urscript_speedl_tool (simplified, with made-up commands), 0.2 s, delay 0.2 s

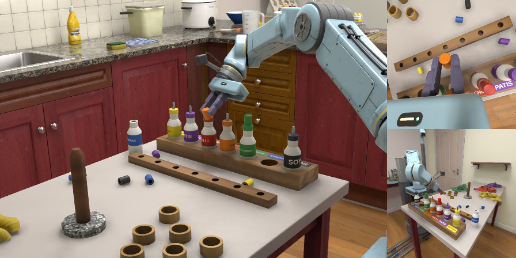R 23 343 1215, -59 66 -47, -62 1 79, 17. Camera 506, -1 31 95, 100 3 0

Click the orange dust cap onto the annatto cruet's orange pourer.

speedl(in_tool([-0.058, -0.009, -0.108, -0.03, 0.62, -0.03]), a=5)
rq_move(254)
